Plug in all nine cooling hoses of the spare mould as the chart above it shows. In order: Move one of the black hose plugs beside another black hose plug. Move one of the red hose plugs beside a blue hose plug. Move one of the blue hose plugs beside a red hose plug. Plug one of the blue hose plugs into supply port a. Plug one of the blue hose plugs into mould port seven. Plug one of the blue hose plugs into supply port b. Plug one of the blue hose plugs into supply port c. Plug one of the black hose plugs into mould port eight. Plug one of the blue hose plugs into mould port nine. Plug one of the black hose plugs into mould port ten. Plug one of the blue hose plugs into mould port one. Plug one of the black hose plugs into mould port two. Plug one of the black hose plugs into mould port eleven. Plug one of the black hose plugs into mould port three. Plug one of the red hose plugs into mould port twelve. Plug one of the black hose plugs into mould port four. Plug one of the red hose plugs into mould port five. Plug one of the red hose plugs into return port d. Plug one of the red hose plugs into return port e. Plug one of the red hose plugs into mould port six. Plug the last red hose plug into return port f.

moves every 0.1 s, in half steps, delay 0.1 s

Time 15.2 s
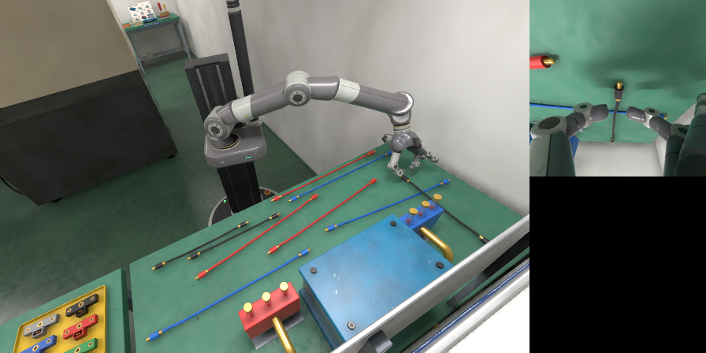C544 R624690437519589459591500542026t500474658i530625657m500523660r470622659e516603473

R499498498
hold
hold
hold
R500520500
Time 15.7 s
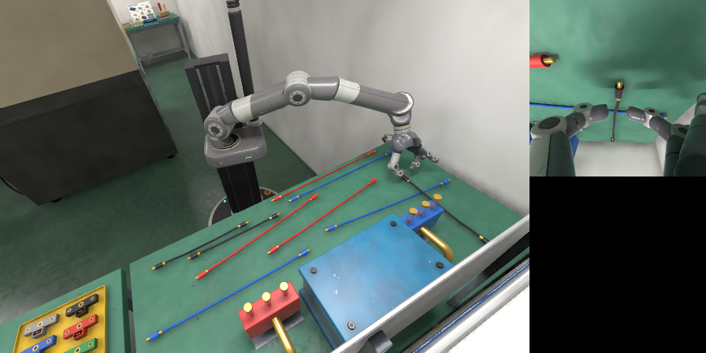C544 R624690437519589459591500542026t500474658i530625657m500523660r470622659e516603473

R502538499500502500500
R504544499
R504538499
R502532499
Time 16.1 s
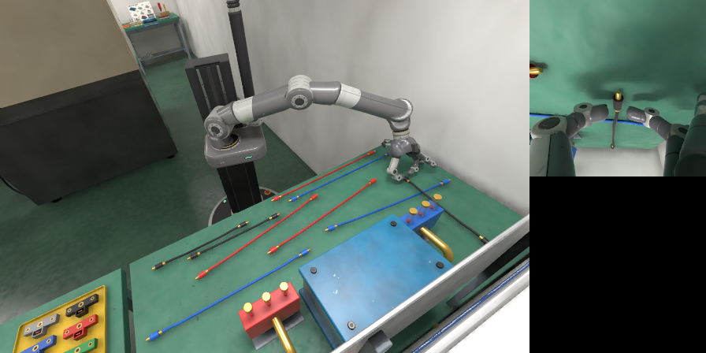C544 R625698436518589459591500541026t500474658i530625657m500523660r470622659e518607473

R500528500
R499520503
Rt500505500m500496500r500503497
Rm500495500
